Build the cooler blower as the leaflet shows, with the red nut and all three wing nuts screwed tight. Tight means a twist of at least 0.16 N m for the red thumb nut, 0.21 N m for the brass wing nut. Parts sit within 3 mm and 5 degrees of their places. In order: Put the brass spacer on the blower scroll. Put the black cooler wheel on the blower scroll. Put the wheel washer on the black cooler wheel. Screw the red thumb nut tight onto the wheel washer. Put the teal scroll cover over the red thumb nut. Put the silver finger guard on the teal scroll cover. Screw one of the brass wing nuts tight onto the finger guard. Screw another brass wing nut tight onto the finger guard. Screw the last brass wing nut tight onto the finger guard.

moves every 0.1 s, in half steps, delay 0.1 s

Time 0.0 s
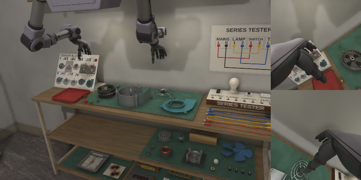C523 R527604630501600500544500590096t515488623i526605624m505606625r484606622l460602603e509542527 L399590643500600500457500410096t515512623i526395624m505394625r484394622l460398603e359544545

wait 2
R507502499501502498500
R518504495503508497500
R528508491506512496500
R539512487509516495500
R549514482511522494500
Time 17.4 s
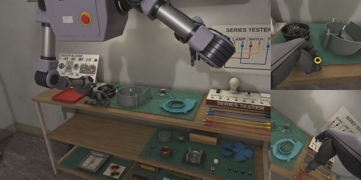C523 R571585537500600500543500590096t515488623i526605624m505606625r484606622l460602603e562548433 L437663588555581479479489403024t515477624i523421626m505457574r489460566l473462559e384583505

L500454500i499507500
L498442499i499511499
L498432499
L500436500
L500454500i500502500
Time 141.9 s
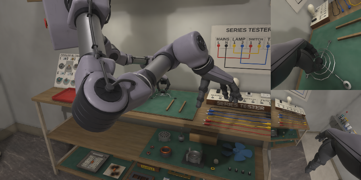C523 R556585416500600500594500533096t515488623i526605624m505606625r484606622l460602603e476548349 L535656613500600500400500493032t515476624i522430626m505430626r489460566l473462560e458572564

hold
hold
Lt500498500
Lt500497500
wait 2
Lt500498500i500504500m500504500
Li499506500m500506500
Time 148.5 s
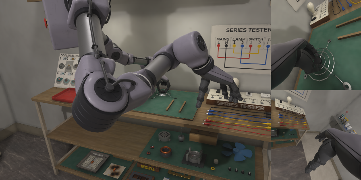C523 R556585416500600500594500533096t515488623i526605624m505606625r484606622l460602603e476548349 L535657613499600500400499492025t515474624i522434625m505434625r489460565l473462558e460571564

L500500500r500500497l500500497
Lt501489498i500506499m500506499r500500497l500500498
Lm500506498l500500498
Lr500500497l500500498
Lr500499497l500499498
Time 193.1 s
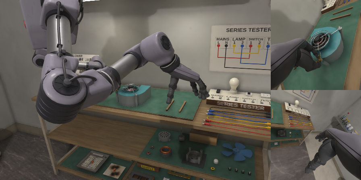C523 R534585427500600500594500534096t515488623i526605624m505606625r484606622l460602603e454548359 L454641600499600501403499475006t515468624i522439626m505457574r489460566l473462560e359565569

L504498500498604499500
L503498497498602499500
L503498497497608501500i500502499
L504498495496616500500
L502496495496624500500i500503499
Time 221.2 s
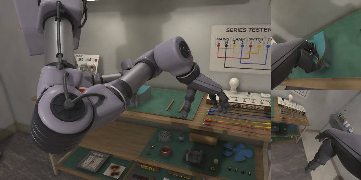C523 R542585401500600500594500533096t515488623i526605624m505606625r484606622l460602603e462548334 L487640575500600500490500400014t514473624i522434625m505455563r488457555l472460551e412587512

hold
hold
L498500499500494500500t501492498i499508498
L498500499500484500500t501497499i500503499
L498500499500458500500t500501500i500499500
L499500497500432500500
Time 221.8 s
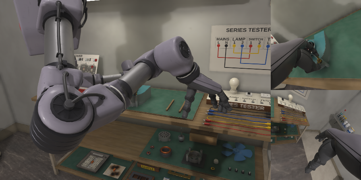C523 R542585401500600500594500533096t515488623i526605624m505606625r484606622l460602603e462548334 L487640575500600500499500400015t514474624i522433625m505455563r488457555l472460551e415587511

L503498497500412500500t500501500
L503496497500404500500t500501500i500498500
L503496497501406503500t500503500i500497500m500501504r500501503l500501503
L502496496501418503500m500502507r500501505l500501504
L501496498499450502500t501502500m500502507r500501505l500501504
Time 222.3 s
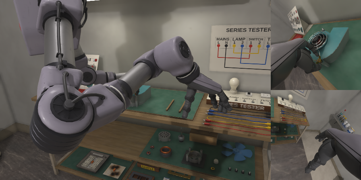C523 R542585401500600500594500533096t515488623i526605624m505606625r484606622l460602603e462548334 L487640574500600500570500429018t514476624i522431625m505456565r488458557l472461553e435584516

L500498500499480502500m500500506r500501505l500501505
Lm500500504r500501505
Lr500501504l500501503
L500500500m500500502r500501503
hold
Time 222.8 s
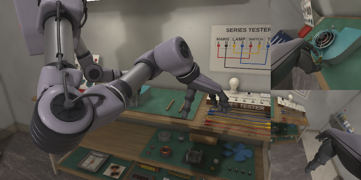C523 R542585401500600500594500533096t515488623i526605624m505606625r484606622l460602603e462548334 L487640574499600500580501440019t515477624i523430625m505457574r489460565l473462559e438584517

Lt500497500i500503500l500500501
Lt500495500i500504500
Li500504500
Lt500496500i500504500
Lt500496500i500504500
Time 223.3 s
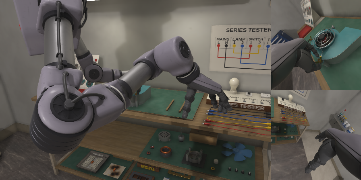C523 R542585401500600500594500533096t515488623i526605624m505606625r484606622l460602603e462548334 L487640574499600500580501440012t515472624i522435625m505457574r489460566l473462560e437584517

Lt500496500i500504500
Lt500497499i500503499
Lt501486496i499514495m500500498r500500498l500500498
Lt500501500i500499500m500499500r500500501l500500499
Lt501493498i500506498m500500499r500500499l500500499
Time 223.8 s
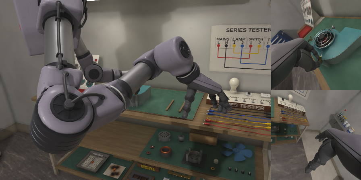C523 R542585401500600500594500533096t515488623i526605624m505606625r484606622l460602603e462548334 L487640574499600500580501440000t516464623i521445623m505457573r489460565l473462558e437584517

Lt501489496i499508497m500500497r500500497l500500498
Lt501485494i499514494r500500497
L500502500500502500500t501488496m500500497r500500497l500500498
L497502501500506500500t499508503i501489504m500500503r500500503l500500503
L496500500500514500500t499508503l500500503
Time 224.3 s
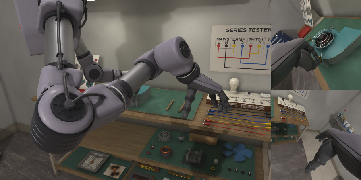C523 R542585401500600500594500533096t515488623i526605624m505606625r484606622l460602603e462548334 L487640574500600500579500438000t516461622i521450621m505457571r489460563l473463557e437584517

L496502500500522500500
L497502503500544500500i501490504
L501500503500578500500i500498501
L497500501500604500500
L497502503500612500500
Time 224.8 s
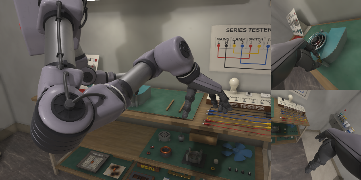C523 R542585401500600500594500533096t515488623i526605624m505606625r484606622l460602603e462548334 L487640574499600500537500407006t515468625i522438626m505456574r489460566l473462559e425587512

L498500504501614498500
L498500504501614498500i500502500
L499500502501612498500
L501500503499614497500t499499500i500502499
L501500503499614497500i500502499
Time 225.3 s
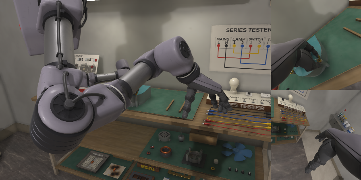C523 R542585401500600500594500533096t515488623i526605624m505606625r484606622l460602603e462548334 L487640575499600500441500419006t515468625i522438626m505456574r489460566l473462559e401586518

L504500502499614497500
L504500502499616497500i500503499
L504498502498614499500t499499499
L503498499498612499500
L503498499498614499500
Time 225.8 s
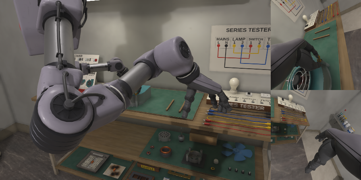C523 R542585401500600500594500533096t515488623i526605624m505606625r484606622l460602603e462548334 L488640576499600501400499508006t515468624i522439625m505456574r489460566l473462559e393578544

L503498499496612498500
L503498497496614500500
L503498497497612501500
L502498495497614501500t500498500
L502494496497562501500
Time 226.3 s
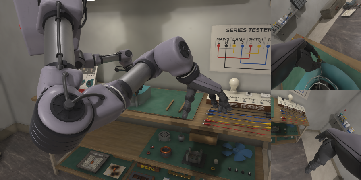C523 R542585401500600500594500533096t515488623i526605624m505606625r484606622l460602603e462548334 L488640575501600501453499588006t514468624i522439625m505456574r489460566l473462559e414575555

L500488500497474501500
L494486504499406502500i500500501
L495484502499382502500i500499501
L498484499498376499500t500501500i500499500
L498488499499378497500i500499500
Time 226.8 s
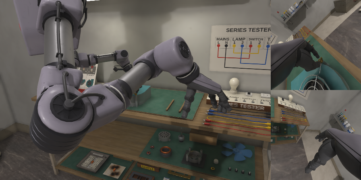C523 R542585401500600500594500533096t515488623i526605624m505606625r484606622l460602603e462548334 L488637576498600500408499540003t514466624i522440626m505456574r489460566l473462559e396574552

L496492498502378496500
L499496497502376496500
L499498497503376499500
L499500497502376501500
L499500497502376501500
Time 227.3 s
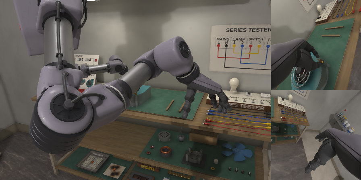C523 R542585401500600500594500533096t515488623i526605624m505606625r484606622l460602603e462548334 L487636575500600499422499437005t514468624i522439626m505456574r489460566l473462559e395584525

L500500496504374502500
L500502496504378502500
L502508496504376502500
L502514496502376501500
L502522495501374503500
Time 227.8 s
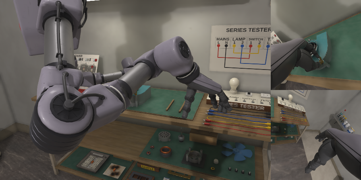C523 R542585401500600500594500533096t515488623i526605624m505606625r484606622l460602603e462548334 L487637575501600499521499402005t514468624i522440626m505456574r489460566l473462559e419587511

L500520496501428503500
L500510500501522503500
L495504502501592503500
L497502503501618503500
L500500504500626500500
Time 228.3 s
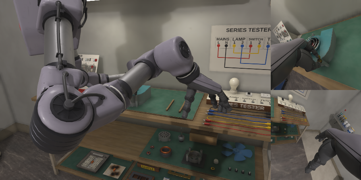C523 R542585401500600500594500533096t515488623i526605624m505606625r484606622l460602603e462548334 L487640575499600500501500400006t515468624i522439626m505456574r489460566l473462559e415587511

L500500504501624498500
L501498503501624498500
L503498503501624498500i500501499
L504498502498622499500i500502499
L504498502498622499500t500499500
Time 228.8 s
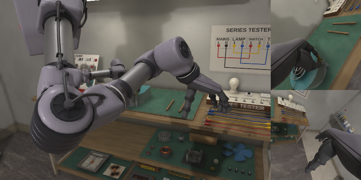C523 R542585401500600500594500533096t515488623i526605624m505606625r484606622l460602603e462548334 L487640575499600501411499454006t515468624i522438626m505456574r489460566l473462559e394583528

L504498500496626498500
L504500500496624498500
L505498498496624498500
L503498497496624498500i500503500
L504498495497624501500
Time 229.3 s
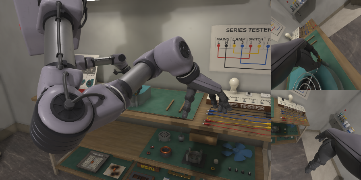C523 R542585401500600500594500533096t515488623i526605624m505606625r484606622l460602603e462548334 L488640575500600501419499558006t515468624i522439626m505456574r489460566l473462559e401575553

L504498495497624501500
L502494496
L500488500497480501500
L495484502499408502500i500499500
L493484501498380499500
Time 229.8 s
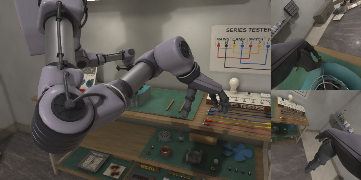C523 R542585401500600500594500533096t515488623i526605624m505606625r484606622l460602603e462548334 L488639575499600501434499575004t515468624i521441626m505456574r489460566l473462559e407575555

L497484501499378497500
L500488500499378497500i500499500
L499492497499378497500
L497496497501376498500
L498500499503376499500
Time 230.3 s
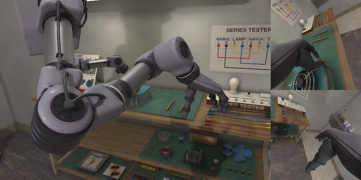C523 R542585401500600500594500533096t515488623i526605624m505606625r484606622l460602603e462548334 L487636576499600499403499476005t515468624i522439626m505456574r489460566l473462559e391580538

L499500497503376499500
L499500497503378499500
L499500497502374501500
L502502496503374503500
L502506496503374503500
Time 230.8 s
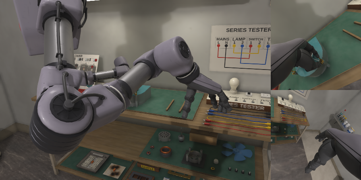C523 R542585401500600500594500533096t515488623i526605624m505606625r484606622l460602603e462548334 L486636575501600499478499402005t515467624i522439626m505456574r489460566l473462559e408587513

L502514495502376501500
L502522496501376503500
L502518496501404503500
L501508498501448503500
L499502497
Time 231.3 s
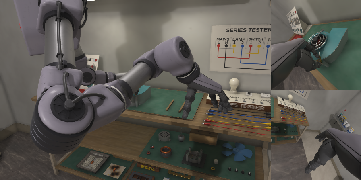C523 R542585401500600500594500533096t515488623i526605624m505606625r484606622l460602603e462548334 L487640574501600500561499421005t515468624i522439626m505456574r489460566l473462559e430586514

hold
hold
hold
L499500502499550502500
L500502504500598500500
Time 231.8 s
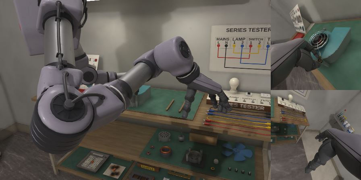C523 R542585401500600500594500533096t515488623i526605624m505606625r484606622l460602603e462548334 L487640574500600500551500414005t515468624i522439626m505456574r489460566l473462559e428586513

L495502502500620500500
L498500504501624498500
L500500504501624498500t499500500
L500500504501624498500
L503500503501622498500i500502500
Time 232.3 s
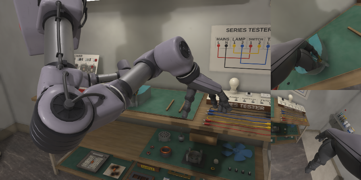C523 R542585401500600500594500533096t515488623i526605624m505606625r484606622l460602603e462548334 L487640575499600500448499414006t516468624i522438626m505456574r489460566l473462559e402586516

L503500503499624497500
L502498501499622497500i500502499
L502498501499624497500
L503500499498622499500t499499500
L504498500496622498500
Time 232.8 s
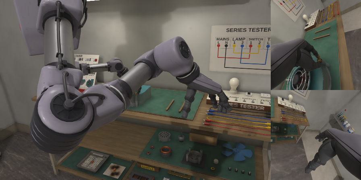C523 R542585401500600500594500533096t515488623i526605624m505606625r484606622l460602603e462548334 L488641576499600501400499508006t515468624i522438625m505456574r489460566l473462559e393578543

L503498497496624498500
L503498497496622500500i500502500
L504498495497624501500
L502496495497610501500i500503500
L501490498497526501500
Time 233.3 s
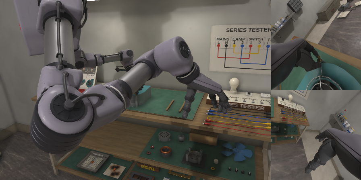C523 R542585401500600500594500533096t515488623i526605624m505606625r484606622l460602603e462548334 L488640575501600501458499591006t515469625i522440626m505456574r489460566l473462559e416575554

L499486502497436501500t500498499
L492484503499388502500t500497499i500499500
L493484501498378499500t500499500
L498486499499378497500t500501500i500498500
L498490499501376498500
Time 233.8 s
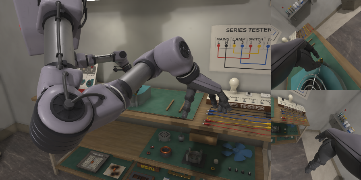C523 R542585401500600500594500533096t515488623i526605624m505606625r484606622l460602603e462548334 L488637576499600500405499530004t515467624i522440626m505456574r489460566l473462559e394575551

L499494497502376496500
L499498497502376496500
L496500498503376499500
L496500498502376501500
L500498496502374501500
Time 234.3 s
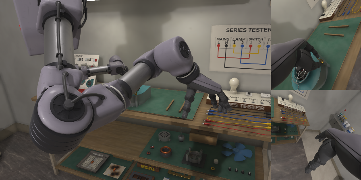C523 R542585401500600500594500533096t515488623i526605624m505606625r484606622l460602603e462548334 L487636575500600498430499428005t515468624i522439626m505456574r489460566l473462559e397585522

L500500496504378502500
L502506496504378502500
L502512496502374501500
L502518496501374503500
L500524496500390504500
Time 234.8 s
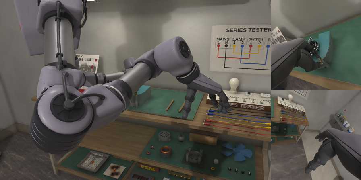C523 R542585401500600500594500533096t515488623i526605624m505606625r484606622l460602603e462548334 L487638574501600499533499406005t515468624i522439625m505456574r489460566l473462559e422587512

L501514498501476503500
L499506502501564503500
L493504501501610503500
L497502503500622500500
L500500504501624498500i500501500
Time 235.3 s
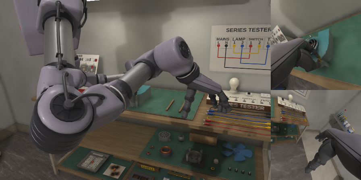C523 R542585401500600500594500533096t515488623i526605624m505606625r484606622l460602603e462548334 L487640575499600499490499401006t515468624i522438626m505456574r489460566l473462559e412587512

L500500504501624498500
L501500503501626498500
L503498503499626497500t499499500i500502499
L504498502498624499500
L504500500498624499500
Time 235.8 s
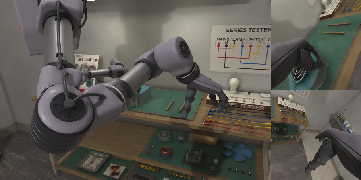C523 R542585401500600500594500533096t515488623i526605624m505606625r484606622l460602603e462548334 L487641576499600501406499465006t515468624i522438626m505456574r489460566l473462559e393582531

L504500500498624499500t500499500i500502500
L503498499496622498500i500502500
L503498497496624498500t500499500
L503498497496624500500
L504498495497624501500t500498500
